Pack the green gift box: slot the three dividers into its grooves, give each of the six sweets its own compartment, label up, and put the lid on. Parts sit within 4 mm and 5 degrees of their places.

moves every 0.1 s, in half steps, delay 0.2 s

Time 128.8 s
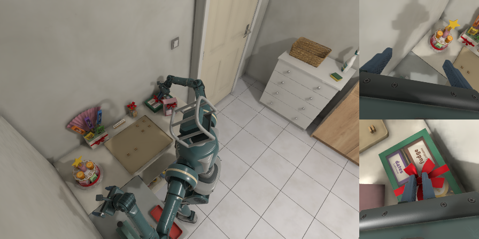C553 R458859578449581470451501587019e538787547 L411768329429567521529500596110e481792289

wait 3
R500484500
R500466500
R500444500498500504500
R499426498495500507540
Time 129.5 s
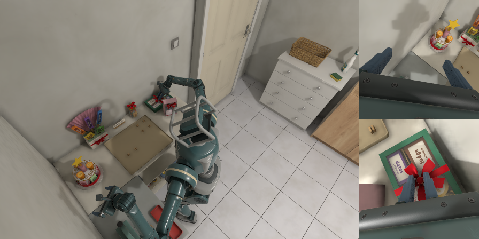C553 R458856578449581471451501587020e540786548 L411767329429567521529500596110e481792289

R499406498494500508500
R499394498495500507500
R503398500500500500500e516468497
R504412502505500491500
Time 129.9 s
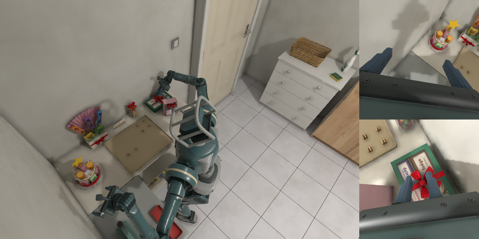C553 R458836578445577468451501587043e545782548 L411767329429567521529500596110e481792289

R501436502505500491500
R500458500503500495500
R500480500
hold
